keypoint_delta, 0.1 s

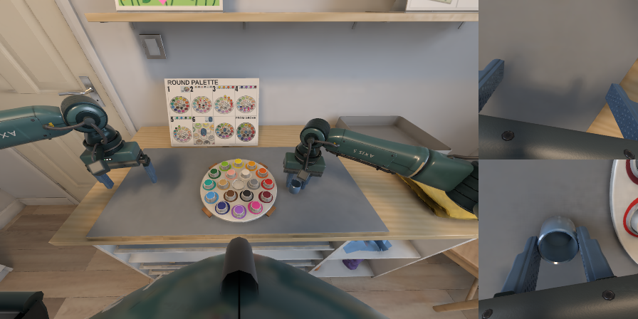R 195 440 344, 0 100 -1, -99 0 17, 38. L -310 360 293, -1 100 -1, -98 -1 -17, 110. Base. Head 0 43. Camera 1307, 0 68 73, 100 0 0

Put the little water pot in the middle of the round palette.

R500496500489499502509499498 L500500500501500500501500500 E499500
